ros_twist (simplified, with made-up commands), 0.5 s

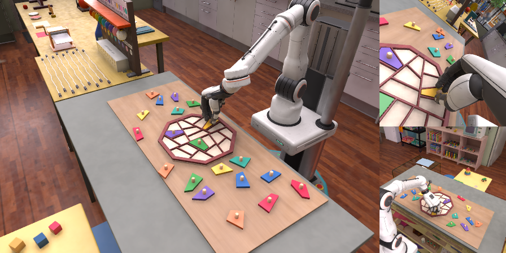R 479 -57 50, 0 1 -100, -5 -100 -1, 13, tips 22 48 177, 34 83 179, 9 83 178, -14 58 87, -30 57 78. Base. Camera 1097 796 797, -41 -69 -60, -85 52 -1

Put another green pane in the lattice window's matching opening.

twist: {linear: {x: -0.006, y: -0.056, z: 0.073}, angular: {x: 0.00, y: 0.00, z: -0.12}}
gripper: {position: 0.025}
thumb: {thumb_x: 0.000, thumb_y: 0.000, thumb_z: 0.000}
index: {index_x: -0.003, index_y: -0.006, index_z: 0.000}
middle: {middle_x: 0.000, middle_y: 0.004, middle_z: 0.000}
ring: {ring_x: 0.000, ring_y: 0.000, ring_z: 0.007}
little: {little_x: 0.002, little_y: -0.002, little_z: 0.007}
cmd_vel: {linear: {x: 0.000, y: 0.000}, angular: {z: 0.000}}
